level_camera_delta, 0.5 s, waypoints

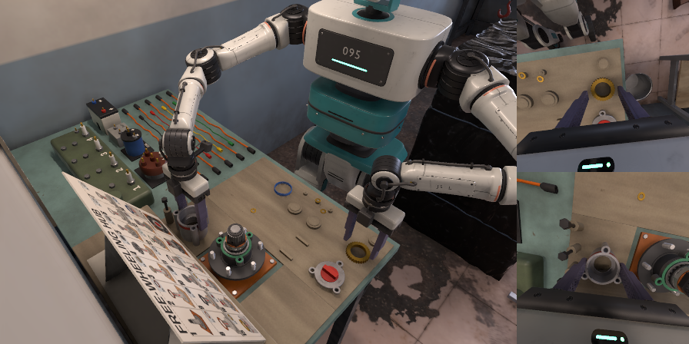R -177 733 605, 0 100 0, 72 0 -69, 77. L 277 753 529, 0 100 0, 69 0 -72, 71. Base. Camera 1602, 1 68 73, 100 -1 0

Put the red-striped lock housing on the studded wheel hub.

R501471499500500500487 L500500500500500500499 B500500500
